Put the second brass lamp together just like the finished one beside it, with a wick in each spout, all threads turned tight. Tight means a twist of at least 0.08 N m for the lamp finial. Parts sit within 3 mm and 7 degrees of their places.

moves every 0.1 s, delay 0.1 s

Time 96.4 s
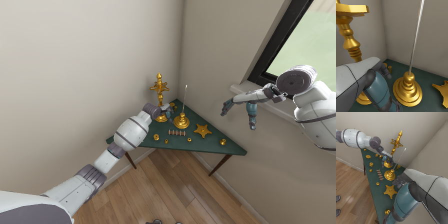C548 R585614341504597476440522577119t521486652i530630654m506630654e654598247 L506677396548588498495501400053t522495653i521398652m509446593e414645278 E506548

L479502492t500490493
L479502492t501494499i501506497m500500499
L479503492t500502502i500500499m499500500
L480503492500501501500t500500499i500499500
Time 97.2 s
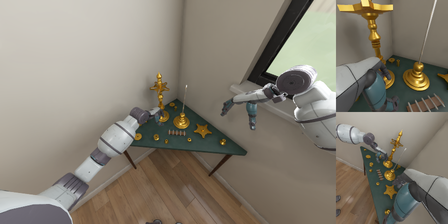C548 R585614341504597476440522577119t521486652i530630654m506630654e654598247 L489679389547588498494501400031t522478647i523406647m508446591e399643269 E506548

L480503492t500506499m500500502
L479503492
L479503491
L480502491
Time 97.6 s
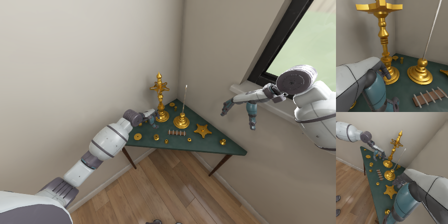C548 R585613341504597476440522577119t521486652i530630654m506630654e654598247 L480680385547588498494500400040t522484646i522401647m508446593e391641264 E506548

L480502492
L480503491
L479503492
L479502491
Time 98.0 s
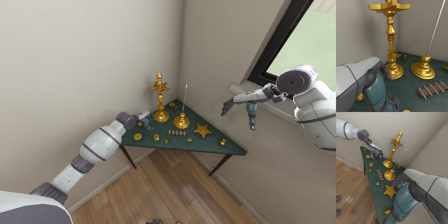C548 R585614341504597476440522577119t521486652i530630654m506630654e654598247 L471681381547588498494501400040t522484646i522401647m508446593e384638259 E506548

L479502491
L480502492
L480503492
L480502492
